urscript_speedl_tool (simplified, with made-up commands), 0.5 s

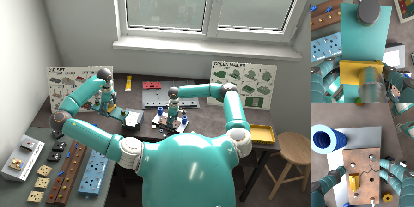R 123 1187 1062, 3 100 -5, -45 -3 -89, 64, tips 0 -41 145, 12 40 147, -12 40 147. L -238 990 976, 0 100 0, 44 0 90, 65, tips 0 41 145, 12 -41 146, -12 -41 146. Base. Camera 1979, 1 69 72, 100 -1 0

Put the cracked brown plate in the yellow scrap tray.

right: speedl(in_tool([0.000, -0.001, -0.009, -0.05, 0.09, 0.00]), a=5)
right: rq_move(154)
right: set_thumb([0.000, 0.000, 0.000])
right: set_index([0.000, 0.000, 0.000])
right: set_middle([0.000, 0.000, 0.000])
left: speedl(in_tool([0.000, 0.000, 0.000, 0.00, 0.00, 0.00]), a=5)
left: rq_move(154)
left: set_thumb([0.000, 0.000, 0.000])
left: set_index([0.000, 0.000, 0.000])
left: set_middle([0.000, 0.000, 0.000])
set_base([0.000, 0.000, 0.000])
